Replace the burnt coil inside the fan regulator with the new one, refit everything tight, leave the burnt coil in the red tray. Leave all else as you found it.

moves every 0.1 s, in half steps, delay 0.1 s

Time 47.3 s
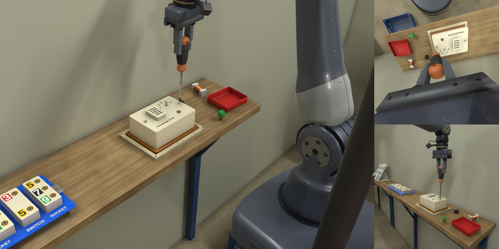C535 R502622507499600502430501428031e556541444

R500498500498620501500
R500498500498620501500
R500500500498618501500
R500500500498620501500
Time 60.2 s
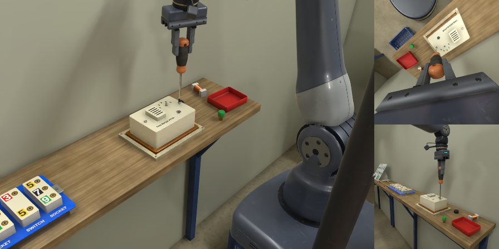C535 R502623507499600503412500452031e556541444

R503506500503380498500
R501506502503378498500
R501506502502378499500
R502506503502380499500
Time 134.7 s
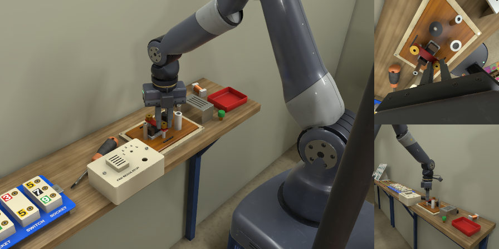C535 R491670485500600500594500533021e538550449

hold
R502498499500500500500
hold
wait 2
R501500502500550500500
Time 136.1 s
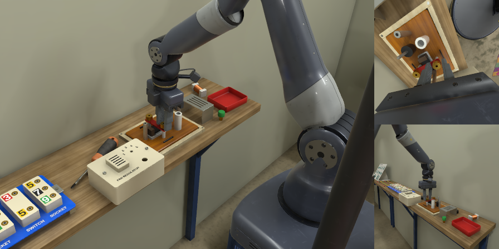C535 R491670485500600500561501421027e538550448

R502498499497622500500
R500498500500622500500
R502498499500620500500
R503498500498620501500
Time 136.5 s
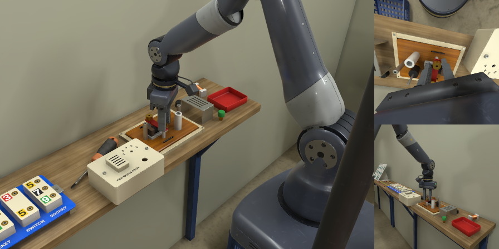C535 R491670485500600500476500403027e538550448

R503498500498622501500
R502500499498620501500
R502500499498618501500
R503498500500622500500
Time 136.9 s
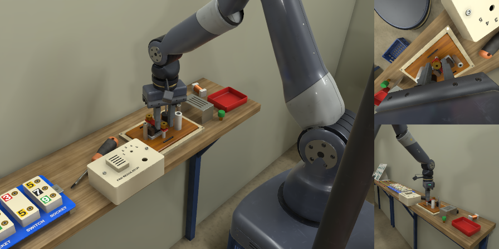C535 R491670485500600500409500458027e538550448

R503498500500622500500
R500498500498620501500
R502500499498620501500
R503500500498622501500
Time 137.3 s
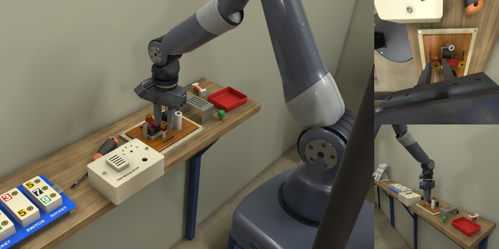C535 R491670485500600500416500554027e538550448

R502498499498620501500
R502498499498622501500
R502498499500610500473
R503498500500570500500
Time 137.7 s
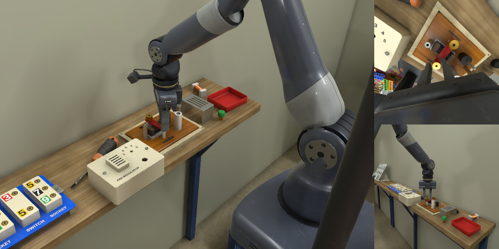C535 R491670485500600500480500598027e538550448

R501498502500526500500
hold
hold
hold
R501500502500450500500
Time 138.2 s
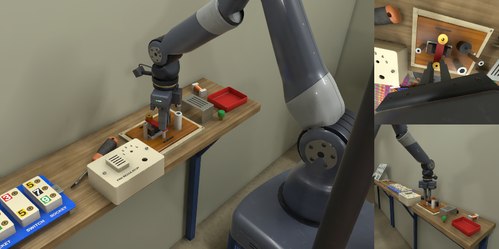C535 R491670485500600500522500598017e538550448

R501500502500400500500
R501500502502380499500
R502500499502378499500
R502500499503378500500
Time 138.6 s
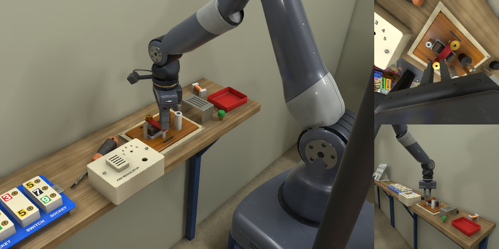C535 R491670485500600500465500594017e538550449

R502500499501380502500
R503500500501378502500
R503500500503380500500
R503500500503380500500
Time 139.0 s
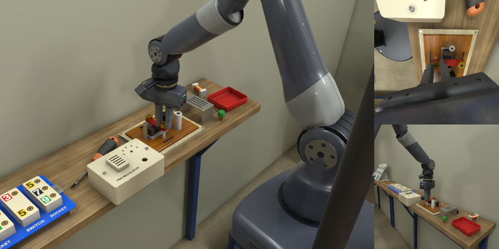C535 R491670485500600500409500541017e538550449

R502500499502380499500
R502500499502380499500
R503500500501378502500
R503500500500380500500
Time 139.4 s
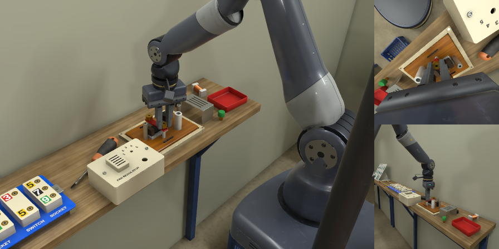C535 R491670485500600500417500444017e538550448

R503500500503380500500
R503500500503378500500
R503500500502378499500
R503500500502380499500
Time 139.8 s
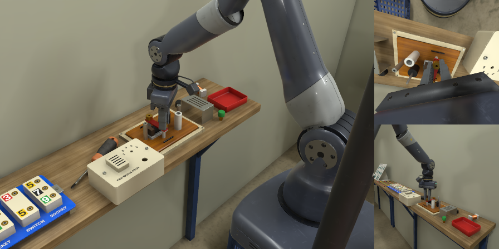C535 R491669485500600500491500400017e538550448

R503500500503380500500
R503500500503380500500
R503500500503380500500
R503500500503378500500
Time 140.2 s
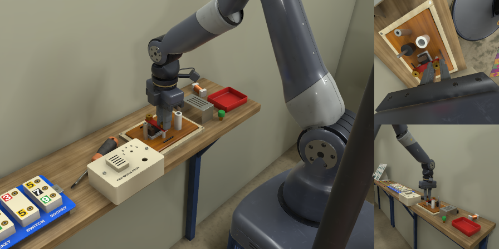C535 R491669485500600499572500431017e538550449

R503500500503378500500
R501500502503378500500
R501500502503388500510
R501500502501430502500
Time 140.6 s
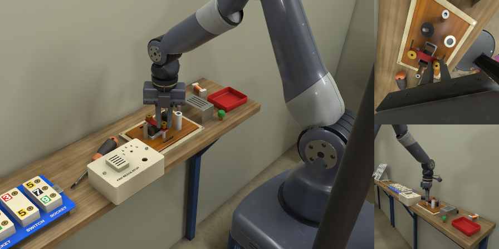C535 R491669485501600500599500514017e538550448

hold
R503498500501496502500
hold
hold
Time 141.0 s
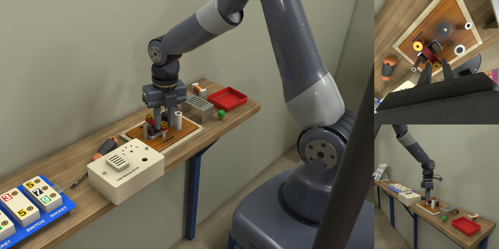C535 R491670485500600500590500544027e538550449

hold
R502498499500550500500
R502498499500600500500
R502498499498620501500
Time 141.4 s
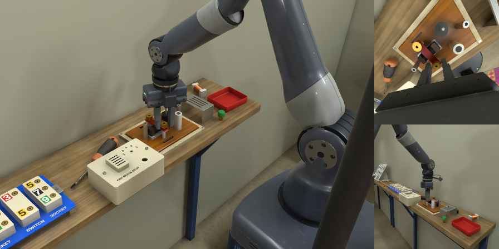C535 R491670485500600500592500540027e538550448

R500500500498620501500
R501500502498620501500
R503500500499620498500
R503498500497622500500
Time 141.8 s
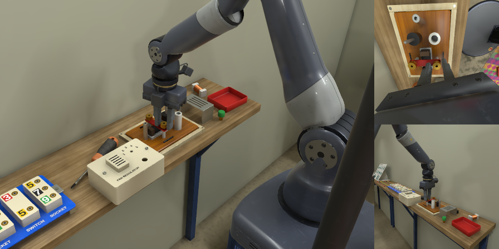C535 R491670485500600500584500446027e538550448

R502498499498622501500
R502498499500620500500
R502498499500620500500
R502500499498620501500
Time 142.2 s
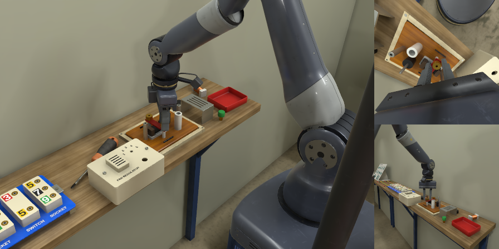C535 R491669485500600500510500400027e538550448

R503500500498620501500
R503498500498622501500
R501498502498622501500
R502498499498620501500
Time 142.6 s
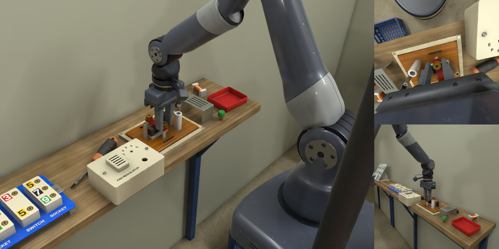C535 R491670485500600500428500430027e538550448

R502500499499620498500
R502500499499622498500
R503500500498622501500
R503498500498622501500
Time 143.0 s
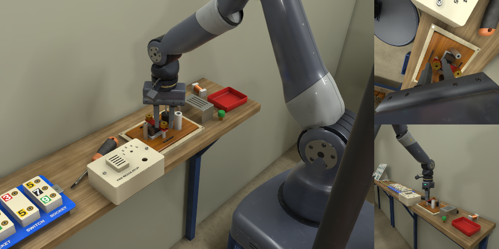C535 R491670485500600500400500501027e538550448

R502498499498620501500
R500498500500620500500
R503498500500620500500
R503498500500622500500
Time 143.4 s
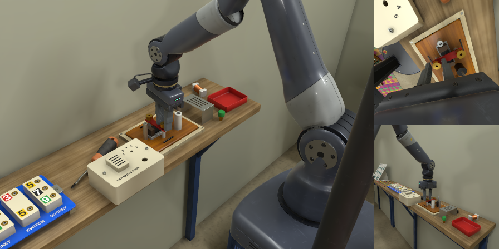C535 R491670485500600500438500579027e538550448

R502498499498612501473
R502498499498572501500
R503500500500526500500
hold
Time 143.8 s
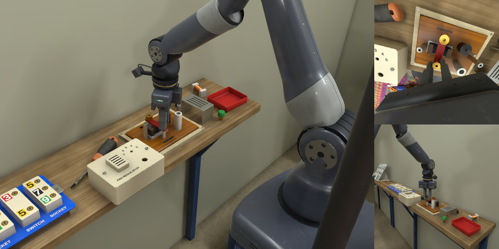C535 R491669485500600500520500598019e538550448

hold
hold
R503500500500452500500
R503500500502404499500
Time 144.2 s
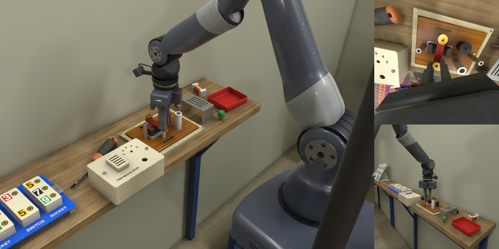C535 R491669485500600500522500598018e538550448

R503500500503386500500
R503500500503384500500
R503500500503386500500
R503500500503386500500
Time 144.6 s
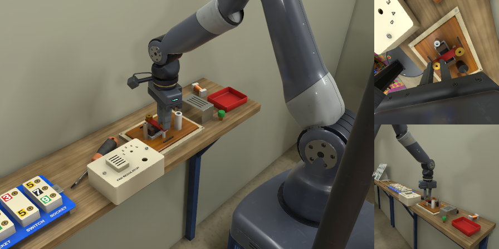C535 R491669485500600500439500579018e538550448

R503500500503384500500
R503500500503384500500
R503500500502386499500
R503500500500384500500
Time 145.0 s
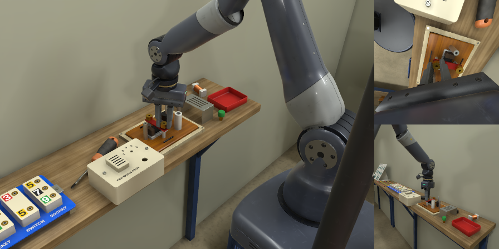C535 R491669485500600500400500506018e538550448

R503500500501386502500
R503500500503384500500
R501500502502386499500
R501500502502384499500
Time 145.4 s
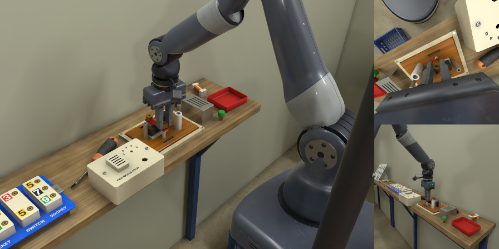C535 R491669485500600500430500429018e538550448

R503500500503384500500
R503500500503384500500
R503500500503384500500
R503500500502386499500
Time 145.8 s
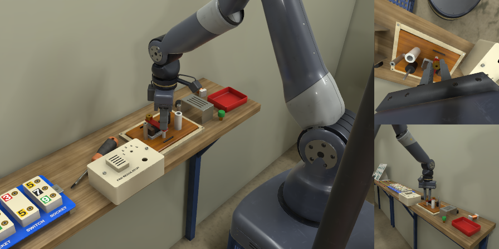C535 R491669485500600500508500400018e539550448

R503500500502386499500
R503500500503384500500
R503500500503386500500
R500500500503386500500
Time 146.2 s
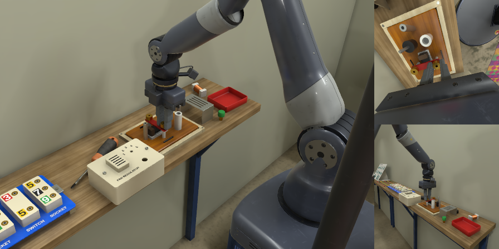C535 R491669485500600500581500441018e538550448

R500500500500386500500
R502500499500386500500
R503500500501386502500
R503500500503394500500
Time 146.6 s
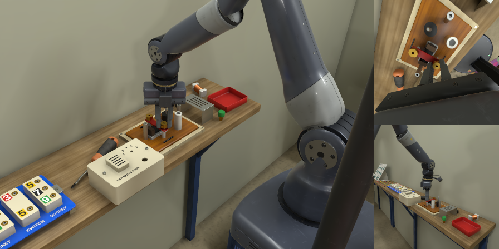C535 R491669485500600500598500521018e538550448

R503498500502432499500
R502496499500474500500
R500492500
R503490500
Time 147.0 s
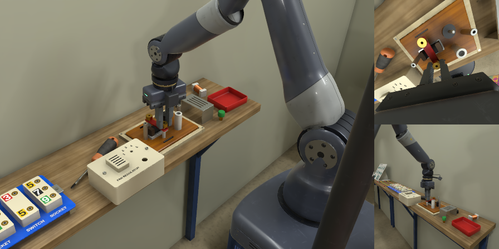C535 R491669485500600500581500559018e538550448

R503494500
hold
hold
R499482498500504500500
R498468497500512500500
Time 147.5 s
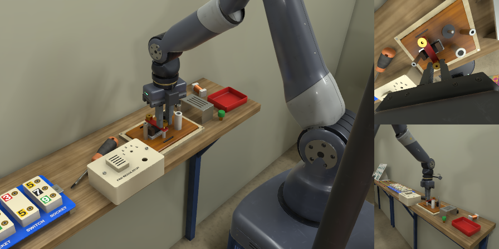C535 R491668485500600500581500558018e539550448

R492466493500528500500
R487476490500546500500
R482486486500564500500
R480494485498574501500
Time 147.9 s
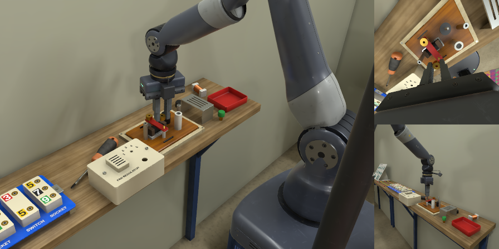C535 R490663484500600500589500545018e541548445

R478496484498578501500
R476494483498582501500
R476494483500584500500
R476496483500582500500
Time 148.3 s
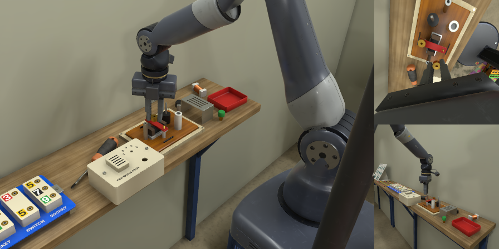C535 R484661480500600500599500484018e539548444

R476496483498580501500
R476496483498582501500
R476498483498582501500
R478502484498582501500
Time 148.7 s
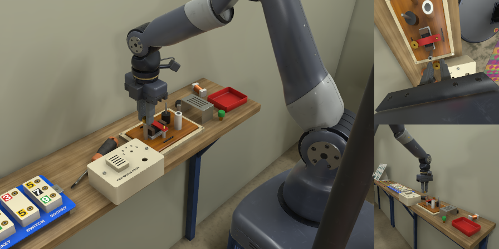C535 R479660477500600500577500436018e536549442

R478504484497582500500
R478504484499580498500
R476504483500582500500
R476504483500582500500
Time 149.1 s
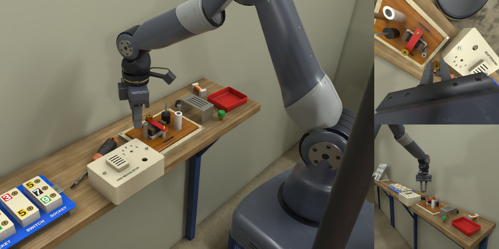C535 R473661474500600500519500402018e533551442

R478504484498582501500
R478504484498580501500
R480510485500570500500
R483518488500558500500
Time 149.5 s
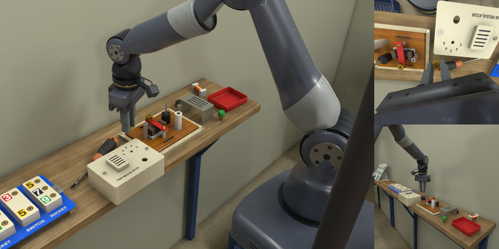C535 R468663470500600500460500408018e529553441

R492532493498538501500
R498544497500520503500
R500558500501508502500
R500564500
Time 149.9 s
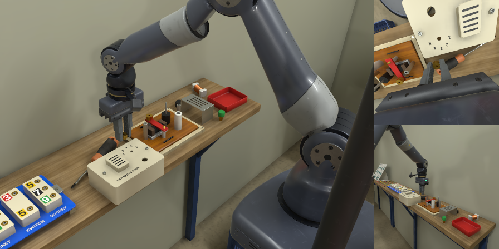C535 R465668468500600500435500424018e525556441

R503554500500500500500
R503534500
R503520500
R503512500500500500515
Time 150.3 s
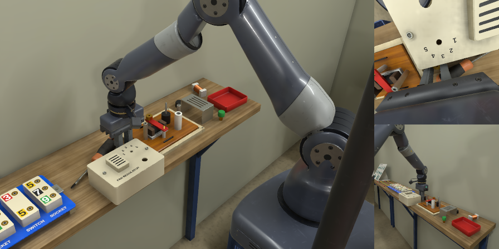C535 R465681468500600500433500425018e520562444

hold
R500500500
hold
hold
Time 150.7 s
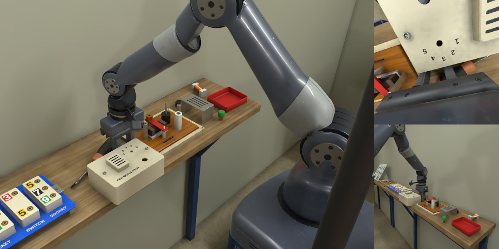C535 R465683468500600500433500425033e519563444

R503498500
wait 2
R503480500
R503458500500502500500
R505440503500512500500
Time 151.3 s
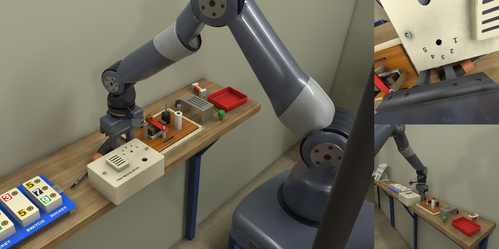C535 R465680468500600500433500426033e519562444

R508434507500524500500
R511438511500540500500
R514448517500554500500
R514464522498564501500
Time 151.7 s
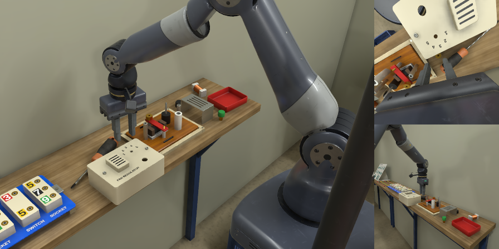C535 R466667470500600501418500443033e525556442

R517476525498572501500
R518482526499578498500
R517484528499580498500
R515488526500578500500
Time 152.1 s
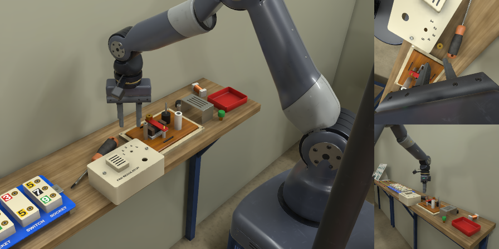C535 R469662476500600500400500494033e529554443

R517492525501578502500
R518496526500580500500
R517498528498580501500
R515500526498580501500
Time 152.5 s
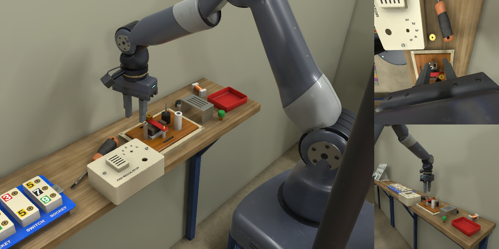C535 R472661481500600500414500551033e531553445

R517498525500580500500
R517498525500578500500
R517498528500578500500
R517498528500580500500
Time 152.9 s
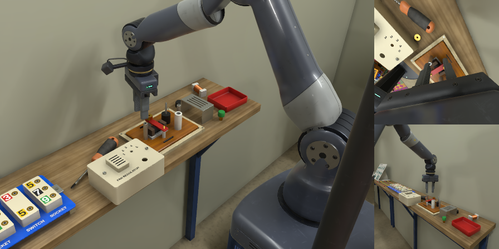C535 R475661487500600500457500590033e533553448

R518500526500580500500
R516502523500574500500
R513504520500566500500
R511502517500552500500
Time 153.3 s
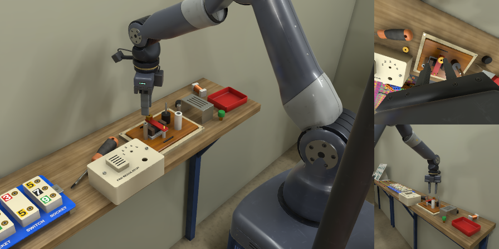C535 R478661492500600500513500599033e534554450

R509502511500536500500
R507500505500520500500
R505500503500510500500
R504498502500504500500
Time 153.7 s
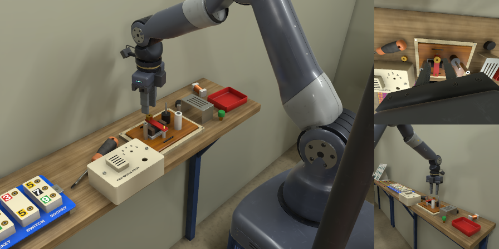C535 R480662495500600500536500593033e534554452

R503500500500502500500
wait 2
R502498499
hold
R502500499
R503510500
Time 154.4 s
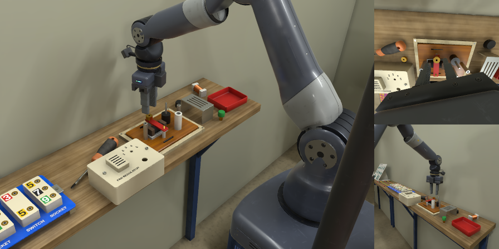C535 R480662495500600500538500593033e534554452

R503522500
R503530500
R502528499
R502522499
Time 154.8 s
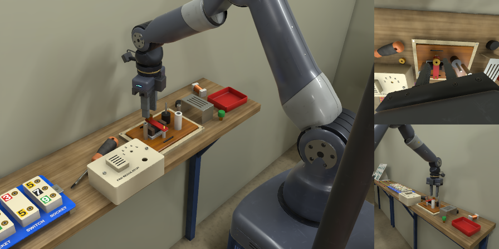C535 R480666495500600500538500593033e533556453

R503514500
hold
hold
R502498499501500502466
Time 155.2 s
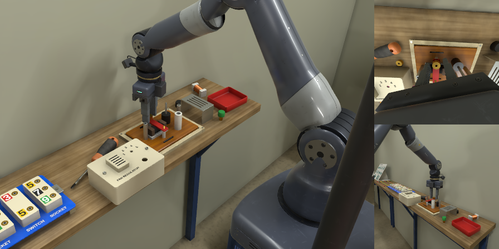C535 R480670495500600500538500593033e532557454

hold
hold
hold
hold
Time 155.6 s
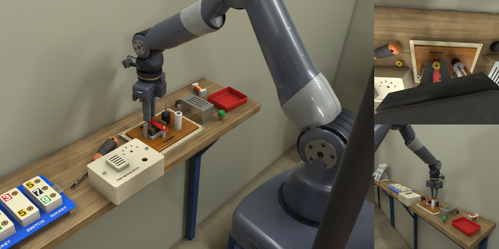C535 R480670495500600501538499593018e532557454

hold
R502500499500454500500
R502500499500406500500
R502498499500384500500
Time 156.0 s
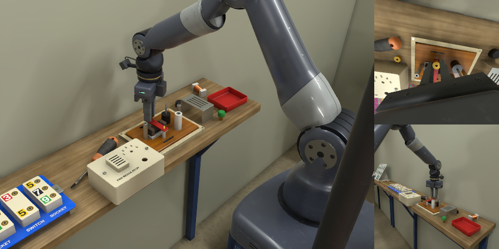C535 R480670495500600500515500599017e532557454

R502498499500386500500
R502498499502386499500
R503498500503386500500
R502498499501384502500
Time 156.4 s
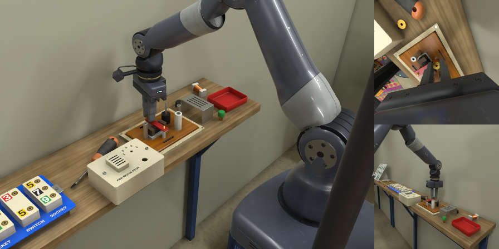C535 R480670495500600500436500577017e532557454

R502500499501386502500
R502498499503384500500
R503498498503384500500
R503498498501386502500
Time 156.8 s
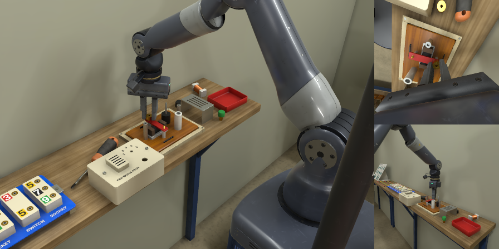C535 R480670495500600500400500502017e532557454

R503500498500386500500
R504500499500384500500
R504498499501384502500
R504498499501386502500
